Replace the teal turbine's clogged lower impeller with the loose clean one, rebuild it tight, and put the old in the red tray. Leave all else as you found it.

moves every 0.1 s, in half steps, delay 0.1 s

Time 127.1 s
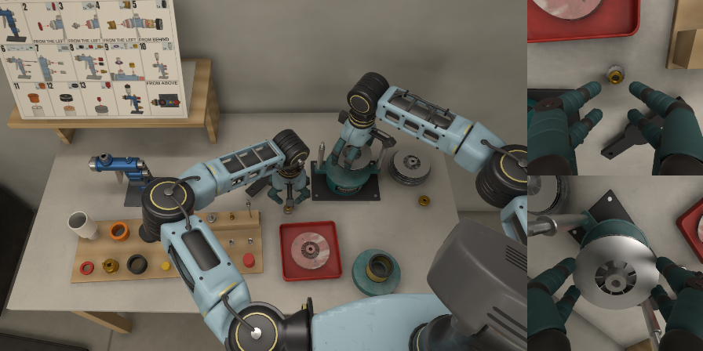C559 R546716392500600500435500424085t519451631i519552631m481551631r481450631e600658338 L505740375500600500400500504030t519523631i519477631m481477631r481523631e448662330

R503514497i502465498m502466498r502534497 L501544498
Ri502465498m502466498r502534497 L501542498
Ri502466498m502466498r502533497 L501532498
Ri502466498m502466498r502533497 L501518498
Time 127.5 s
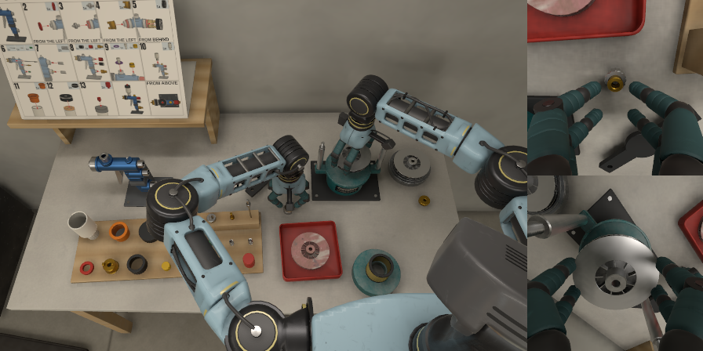C559 R546718392500600500435500424085t519451631i519552631m481551631r481450631e600659338 L505746375500600500400500504030t519523631i519477631m481477631r481523631e449664330

Ri502465498m502466498r502533497 L501508498
Ri502465498m502466498r502534497
Ri502465498m502466498r502534497 Lt500494500i500506500m500506500r500494500
Ri502466498m502466498r502533497
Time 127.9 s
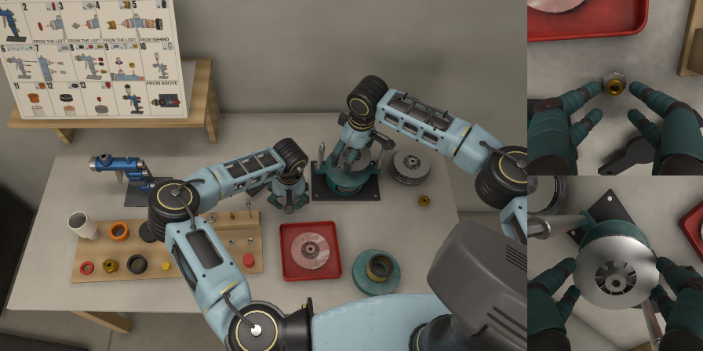C559 R546718392500600500435500424085t519451631i519552631m481551631r481450631e600659338 L505748375500600500400500504030t519523631i519477631m481477631r481523631e449665330

Ri502466498m502466498r502533497 Lt500494500i500506500m500506500r500494500
Ri502465498m502466498r502533497 Lt500494500i500506500m500506500r500494500
Ri502465498m502466498r502534497 Lt500494500i500506500m500506500r500494500
Ri502465498m502466498r502534497 Lt500496500i500503500m500506500r500494500
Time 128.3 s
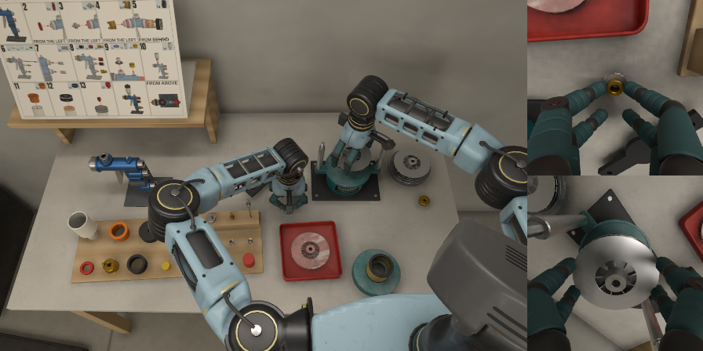C559 R546718392500600500435500424085t519451631i519552631m481551631r481450631e600659338 L505748375500600500400500504016t519515632i519483632m481484631r481516631e449665330

Ri502466498m502466498r502533497 L503500499t500500499i500501499m500506500r500494500
Ri502466498m502466498r502533497 Lm500506500r500494500
Ri502465498m502466498r502533497 Lm500506500r500494500
Ri502465498m502466498r502533497 Lm500506500r500494500
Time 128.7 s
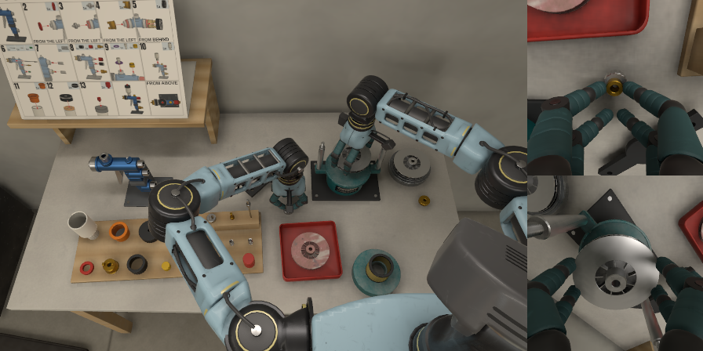C559 R546718392500600500435500424085t519451631i519552631m481551631r481450631e600659338 L505748375500600500400500504016t519516631i519483631m481492631r481508631e449666330

Ri502465498m502466498r502533497 Lt500492497i500511496m500509495r500491495
Ri502466498m502466498r502533497 L501498496t500485494i500522491m500518489r500482489
Ri502466498m502466498r502533497 Lt500480491i500529485m500526483r500474483
Ri502465498m502466498r502533497 Li500529485m500524484r500476484
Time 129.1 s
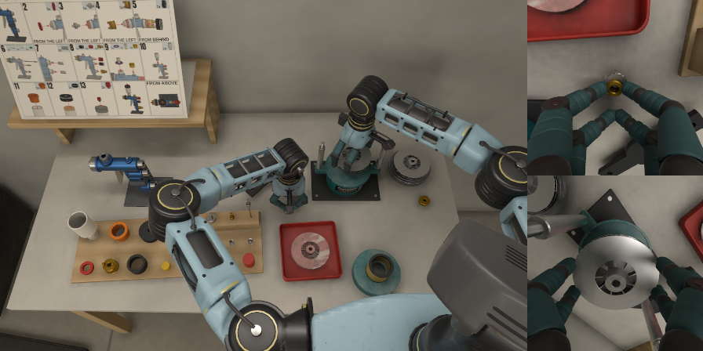C559 R546718392500600500435500424085t519451631i519552631m481551631r481450631e600659338 L505748375500600500400500504012t519513630i519485631m481495630r481505630e449666330

Ri502465498m502466498r502533497
Ri502465498m502466498r502533497
Ri502466498m502466498r502533497 Lt500483492
Ri502466498m502466498r502533497
Ri502465498m502466498r502533497
R501500498i502465498m502466498r502533497
R501508498i502465498m502466498r502533497
R501520498i502466498m502466498r502533497
R503540497i502466498m502466498r502533497
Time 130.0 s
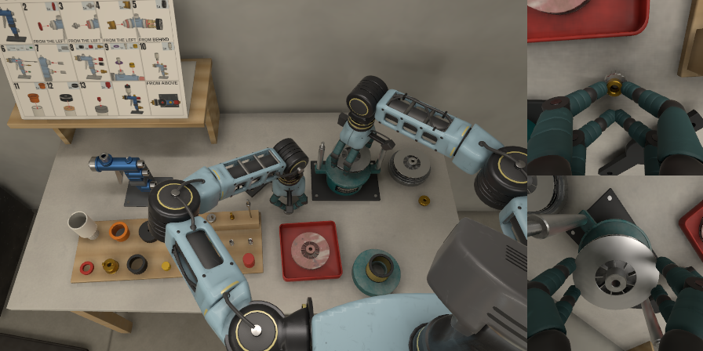C559 R546719392500600500435500424085t519451631i519552631m481551631r481450631e600659338 L505748375500600500400500504012t519513630i519485631m481495630r481505630e449665330

R503554497i502465497m502466498r502533497
R503560497i502465498m502466498r502533497
R501554496i502465498m502466498r502533497e487524500
R501542496i502466498m502466498r502533497e490516499 Le505496504
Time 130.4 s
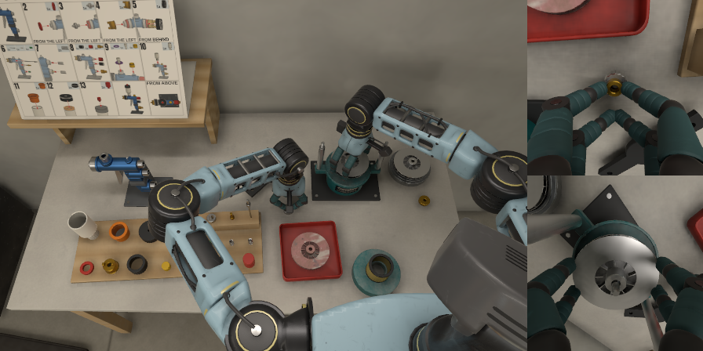C559 R546728392500600499435499424085t519451631i519552631m481551631r481450631e599664337 L505748375500600500400500504012t519513630i519485631m481495630r481505630e449666330

R501528496t499517500i501474500m501474500r501525499
Rt500506501i500491501m500491501r500509501
Rt500499500i500501500m500501500r500499500
Rt500497500i500503500m500503500r500497500
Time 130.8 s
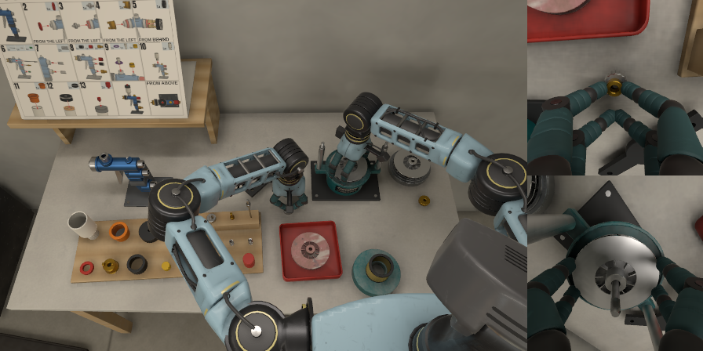C559 R546731392500600500435500424087t519449631i519553631m481552631r481448631e599665337 L505748375500600500400500504012t519513630i519485631m481495630r481505630e449665330

Rt500495500i500505500m500505500r500495500
Rt500487500i500512500m500512500r500489500
Rt500487500i500512500m500512500r500488500
Ri500511499m500511499
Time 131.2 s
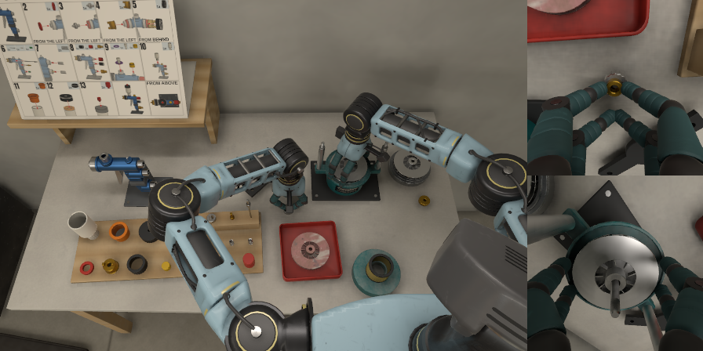C559 R546731392500600500435500424109t519438631i519563631m481562631r481439631e599665337 L505748375500600500400500504012t519513630i519485631m481495630r481505630e449665330

Rt500498500i500502500m500503500r500494500 L501496498
Rt500502500i500497500m500498500r500501500 L501486498
R503494499t500503500i500495500m500496500r500503500 L501468498
R503480497 L503434499
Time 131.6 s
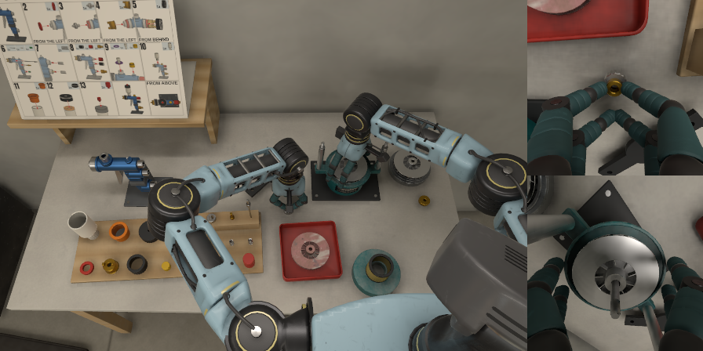C559 R546732392500600500435500424112t519436631i519565631m481565631r481435631e599665337 L505747375500600500400500504012t519513630i519485631m481495630r481505630e449665330

R505458497t500493498i500506498m500506498r500494498 L503402499
R515420499t500491497i500509497m500509497r500491497 L506368500500504500500
R535384503501498498500i500509497 L516346503500508500500
R572358511501494498500 L545332517500522500500
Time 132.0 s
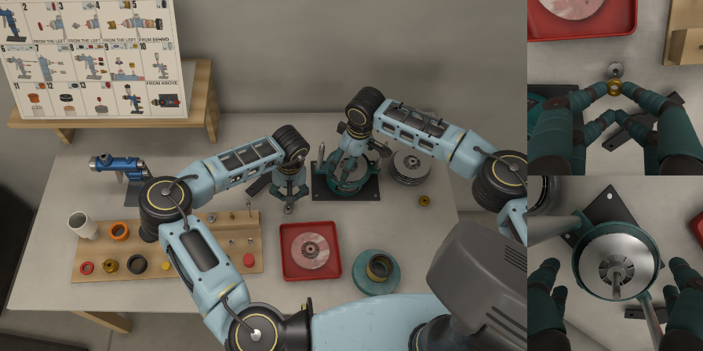C559 R547722392500600500435500424112t519430629i519570629m481570629r481430629e601660338 L505730376500600500400500505012t519513630i519485631m481495630r481505630e447658329

R610352517500490500500e577428496 L578328532499540502500e562432535
R642376524500488500500r500499499e593442493 L613336548499564502500
R661408528499486502500e599456486 L639354558499582502500
R668454528498484499500e597484481 L654398563500594500500
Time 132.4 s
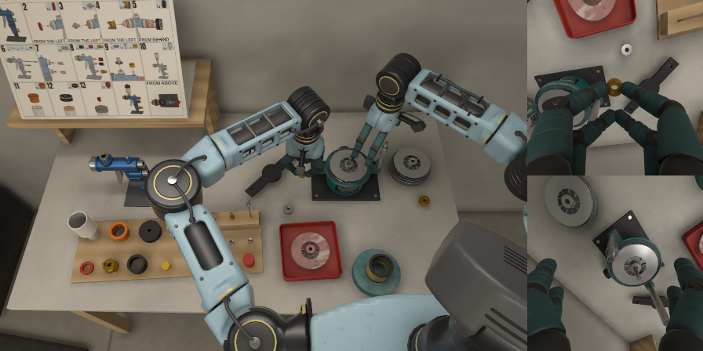C559 R566702396500600501440500420112t519429628i519572628m481572628r481428628e615651337 L519705382500600500405500531012t519513630i519485631m481495630r481505630e459648335

R664494527498484499500e588498481 L658446565500596500500
R640546523498488499500 L648510562500588500500
R610590517501490498500 L632558554501576498500
R570628511501494498500 L596586540503554499500
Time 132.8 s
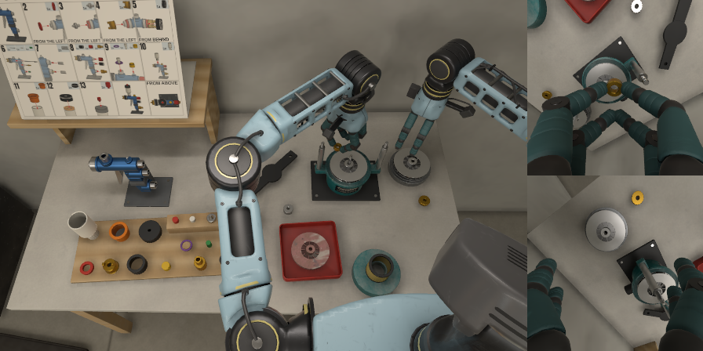C559 R586703399499600500445500416112t519429628i519572628m481572628r481428628e626651334 L540699391499600499427500568012t519513630i519485631m481495630r481505630e478646340

R537648504 L560590524503534499500
R513646498 L530574512
R501630496 L509554503503508499500
R499600496e487542502 L502532501
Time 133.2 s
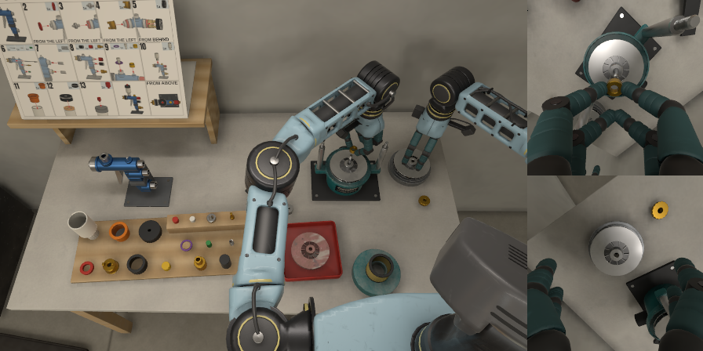C559 R593728400500600500447500415112t519429628i519572628m481572628r481428628e630663333 L550713395500600499441500581012t519513630i519485631m481495630r481505630e494655342

R499570496
L499506497
R499518497
hold
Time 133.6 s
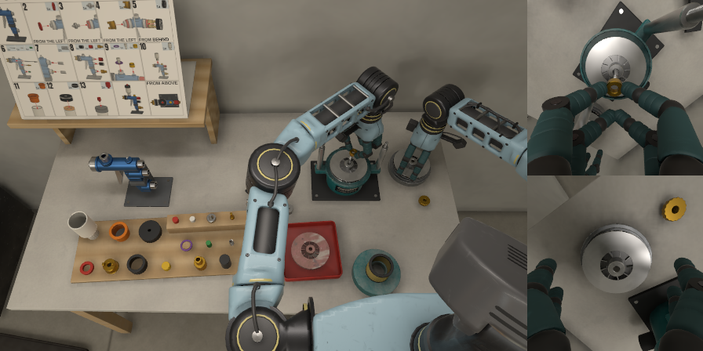C559 R593737400500600500447500415112t519429628i519572628m481572628r481428628e629666334 L550715395500600500442500581012t519513630i519485631m481495630r481505630e494656342

hold
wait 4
R495496496 L495498496
hold
hold
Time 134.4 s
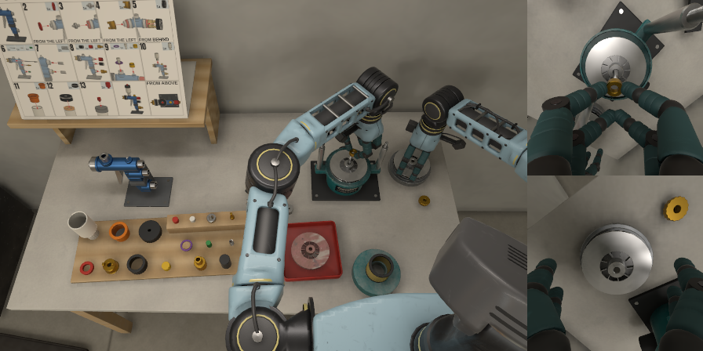C559 R593737400500600500447500415112t519429628i519572628m481572628r481428628e629666334 L550715395500600500442500581012t519513630i519485631m481495630r481505630e494656342

hold
hold
R499514497 L497504497i500529484
R499532497 L496510499
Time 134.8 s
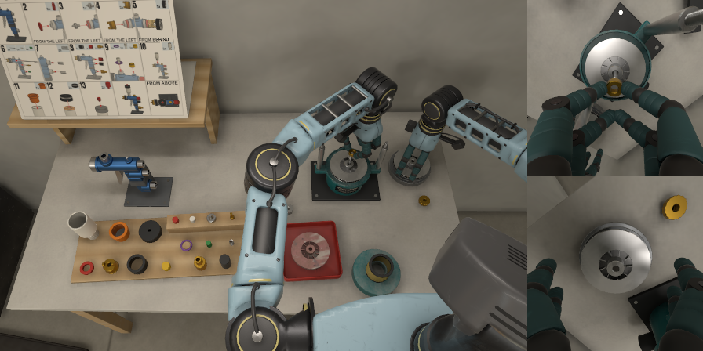C559 R593737400500600500447500415112t519429628i519572628m481572628r481428628e628666334 L550715395500600500442500581012t519513630i519485631m481495630r481505630e494656342

R499558497 L496516499
R499572497 L496516499
R499568496 L497512497
R499552496
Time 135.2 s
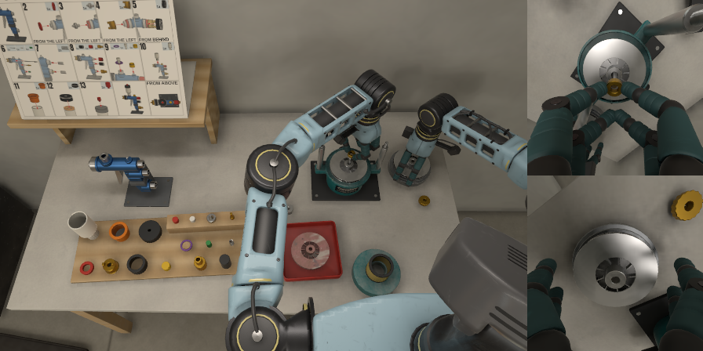C559 R593747400500600500447500415112t519429628i519572628m481572628r481428628e626671334 L549718395500600500442500581012t519513630i519485631m481495630r481505630e494657342

R499530496 L499502497
hold
hold
Rt500506503i500494503m500494503r500505503
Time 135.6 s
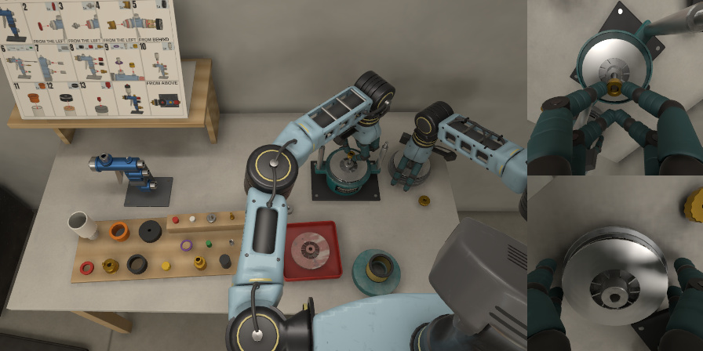C559 R593750400500600500447500415112t519429628i519572628m481572628r481428628e625673334 L549718395500600500442500581012t519513630i519485631m481495630r481505630e494657342

Rt500512503i500488503m500488503r500511503
Rm500488503r500511503
Rt500512501i500490502m500489502r500510502
Rt500500501i500498501m500499501r500507501
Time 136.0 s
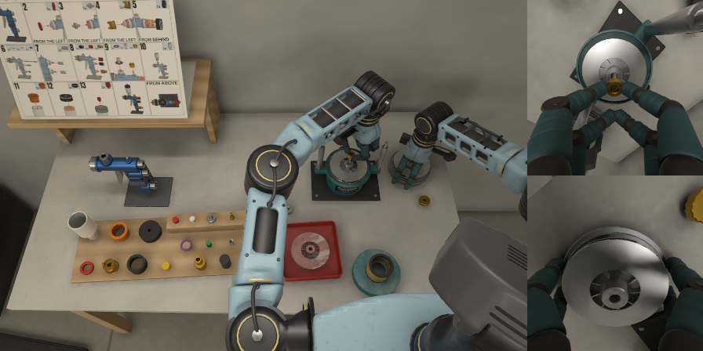C559 R593751400500600500447500415109t519438631i519563630m481562631r481437631e625673334 L549718395500600500442500581012t519513630i519485631m481495630r481505630e494657342

Rt500505502i500491503m500492502r500507502
R499498497t500514503i500477504m500478504r500519504
Rt499523503i500465503m500465503r500531504
Rt499524503i500463503m500463503r500535503
Ri500464502
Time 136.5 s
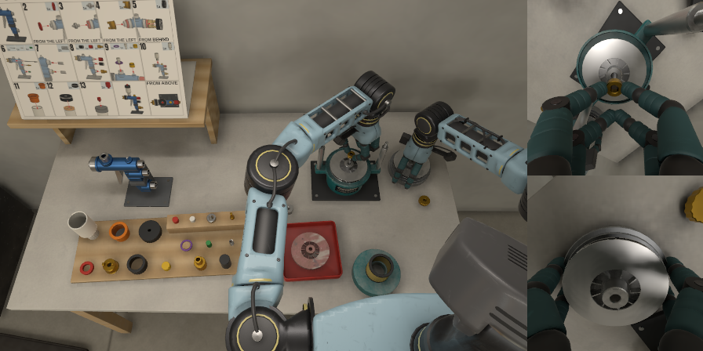C559 R593751400500600500447500415104t519440631i519560631m481561631r481441632e625673334 L549718395500600500442500581012t519513630i519485631m481495630r481505630e494657342

hold
Rr500533502
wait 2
L499510497
L499524497
L497538497
L497546497
R501492498 L497542497
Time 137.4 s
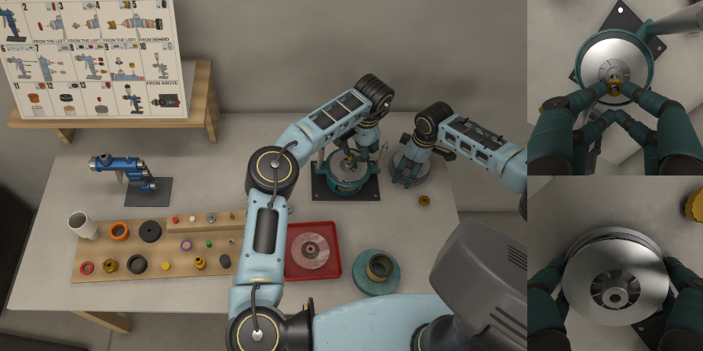C559 R593751400500600500447500415104t519440631i519560631m481561631r481441632e625673334 L549721395500600500442500581012t519513630i519485631m481495630r481505630e494658342

R501482498 L499532497t500487495i500523489m500518489r500481489
R499462497 L499518497t500496498i500508497m500507497r500493497
R499440497 Lt500501500i500499500m500499500r500501500
R499414497 L497500495t500503500i500497500m500497500r500503500
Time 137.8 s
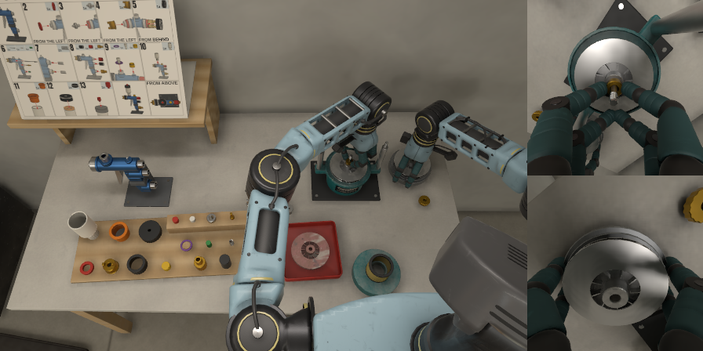C559 R593749400500600500447500415103t519440631i519560631m481560631r481441632e626673334 L549727395500600500442500581012t519513630i519485631m481494630r481505630e494661342

R499390496e516448503 L497494495t500505500i500495500m500495500r500505500
R499366497e514438502 L499480497t500511500i500490499m500486500r500514500
R499346497e511428499 L497462497t500507501i500494500m500489501r500511501e506498500
R495334496e503426499 L495426496502498501500t500508501i500492500m500485501r500515501e497464501
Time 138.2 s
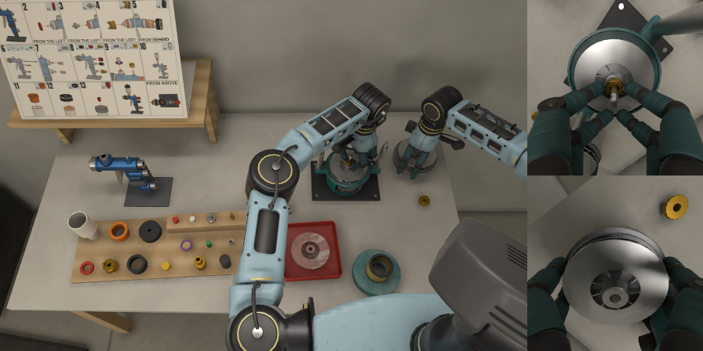C559 R593732400500600501447501415104t519440631i519560631m481560631r481441632e630663333 L549726395500600500442500581028t519522631i519478631m481486631r481514631e494661342

R485330493500502500500e491430503 L486392491502494501500t500504500i500497500m500489500
R458336488500504500500e470434507 L463364479500482500500m500492500r500508500
R424356481498506499500e446440510 L436356464500466500500
R386392475498508499500e421452516 L399380450500444500500
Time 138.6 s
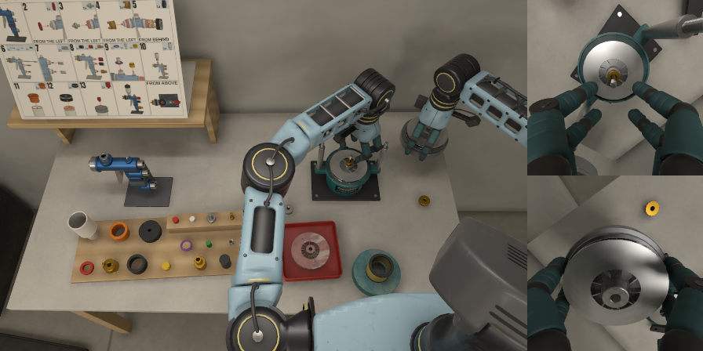C559 R590707400500600501446501416104t519440631i519560631m481560631r481441632e628652333 L547710394500600501438499578037t519527631i519473631m481474631r481526631e488651342

R356430469498512499500e404466517 L371420438500426500500
R339462466500514500500e394482515 L354488431498412499500
R332482466500516500500e383492510 L349552427498406499500
R342494467500514500500e381500503 L353608428498410499500
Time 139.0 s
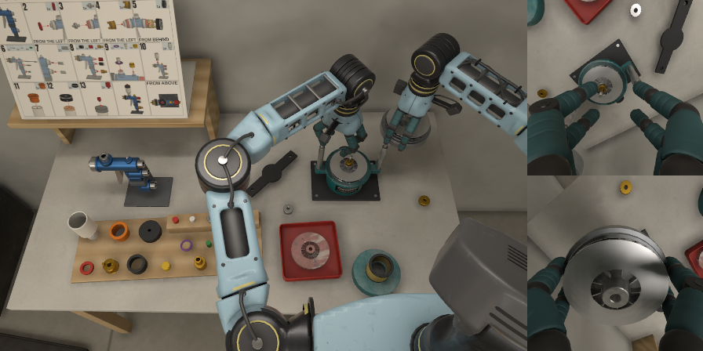C559 R569696396501600500441500419103t519440631i519560631m481560631r481441632e614647336 L528699386500600502413499550037t519527631i519473631m481473631r481527631e464646337

R361502469500512500500e389508497 L366640433498420499500
R399522475501508503500e420514499 L394656444496438499500
R436548483 L427658459498458499500
R470582490501502503500 L460644474497476501500
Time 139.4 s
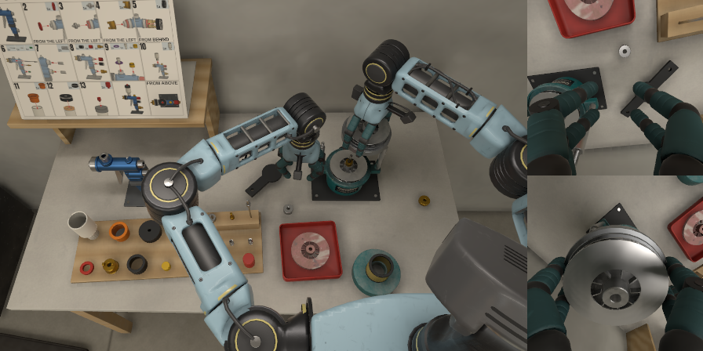C559 R549696393501600500436500423103t519440631i519560631m481560631r481441632e601648337 L510717378500600501401500514037t519527631i519473631m481473631r481527631e450652330

R491604497 L484624486
R499610496 L496592492
R501598496 L499564496
R502572494 L501536496
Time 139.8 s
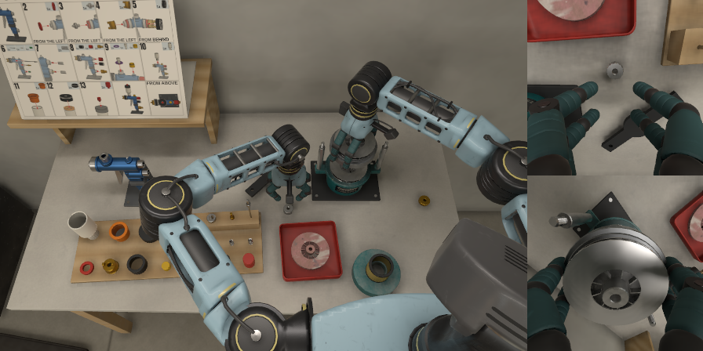C559 R545710392500600500435500424103t519441631i519560631m481560631r481441632e599655337 L505737375500600500400500504037t519527631i519473631m481473631r481527631e447660329

R502548494
R503526497
R503512497
hold
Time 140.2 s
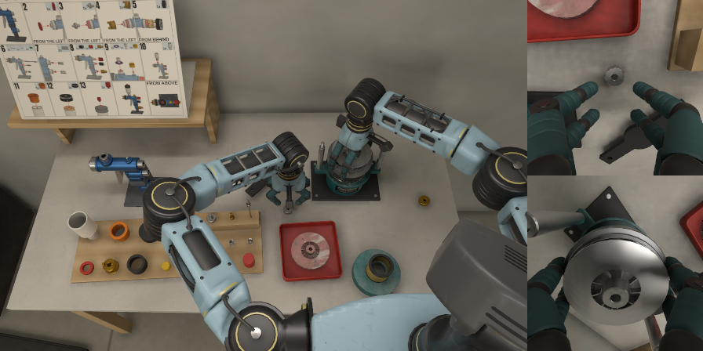C559 R545720392500600500435500424103t519440631i519560631m481560631r481441632e599660338 L504742375500600500400500504037t519527631i519473631m481473631r481527631e448662330

hold
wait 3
R505496497 L503498499
L504498499
hold
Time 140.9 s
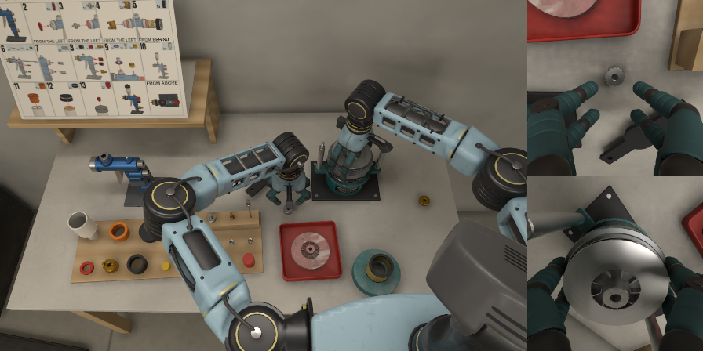C559 R545721392500600500435500424103t519440631i519560631m481560631r481441632e600660338 L505742375500600500400500504037t519527631i519473631m481473631r481527631e448662330

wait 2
R503498497
hold
Ri501465502m501464502r501532502
R503498497 L501504496
R503502497 L499514496
